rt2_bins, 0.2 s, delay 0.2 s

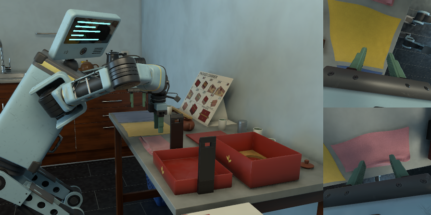R 506 -218 88, 1 0 -100, 0 -100 0, 59. L 470 42 142, 0 1 -100, -100 0 0, 50. Base. Camera 141 -1481 479, 28 93 -22, 96 -29 1

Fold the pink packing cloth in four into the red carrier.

0 127 133 115 128 128 128 153 128 128 128 128 128 128 138 128 128 128
